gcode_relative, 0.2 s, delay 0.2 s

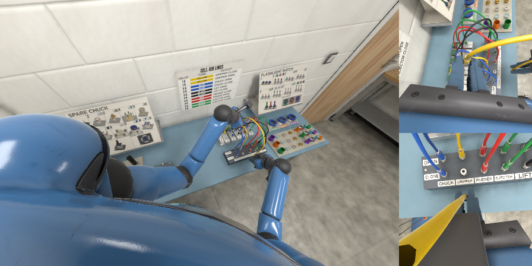R 536 -146 968, 41 40 -82, 71 -71 1, 11. L 616 -9 1188, 63 -39 -68, -73 -60 -33, 12. Base. Head 22 55. Camera 98 28 1733, 53 21 -82, 37 -93 0

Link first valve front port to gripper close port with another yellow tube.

T1 G91 G1 X6.8 Y8.6 Z-0.1 A0.1 B-0.4 C0.0 S1.0
T2 G91 G1 X3.2 Y21.9 Z-40.1 A-2.6 B2.8 C-0.1 S0.0
